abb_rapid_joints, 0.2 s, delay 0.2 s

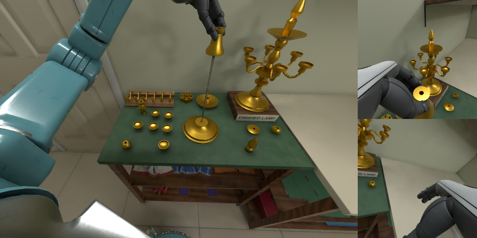R joints 117 76 -73 129 79 -98 75, 447 -332 294, 5 12 -99, 91 -42 0, 96, tips 15 -12 123, 21 106 124, 4 106 125. L joints 99 34 -43 89 80 -86 57, 581 117 393, -6 -59 -81, -99 10 1, 18, tips 16 -30 124, 24 -62 125, 6 -64 125. Torso joints 234. Base. Camera 172 35 488, 63 30 -72, 43 -90 0
T_ROB_R: MoveAbsJ [117.3,76.2,-72.5,128.7,79.4,-98.1,75.5], vmax, fine, tool0;
T_ROB_R: g_MoveTo 96.0;
T_ROB_R: Set_thumb [15.0,-12.0,123.1];
T_ROB_R: Set_index [21.2,105.6,124.3];
T_ROB_R: Set_middle [4.0,106.3,125.3];
T_ROB_L: MoveAbsJ [99.3,34.1,-43.3,89.1,80.0,-86.4,57.2], vmax, fine, tool0;
T_ROB_L: g_MoveTo 18.1;
T_ROB_L: Set_thumb [16.1,-29.6,123.8];
T_ROB_L: Set_index [24.3,-61.5,124.9];
T_ROB_L: Set_middle [6.3,-63.9,124.9];
Set_torso [233.8];
Set_base [0.0,0.0,0.0];

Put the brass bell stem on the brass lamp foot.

T_ROB_R: MoveAbsJ [117.5,76.1,-72.4,128.7,79.5,-98.2,75.5], vmax, fine, tool0;
T_ROB_L: MoveAbsJ [93.8,36.8,-44.1,94.1,78.9,-82.5,57.9], vmax, fine, tool0;
T_ROB_L: g_MoveTo 3.2;
T_ROB_L: Set_thumb [20.1,-61.6,109.8];
T_ROB_L: Set_index [21.5,-45.3,118.2];
T_ROB_L: Set_middle [5.4,-48.6,118.0];
Set_base [0.1,0.0,0.0];
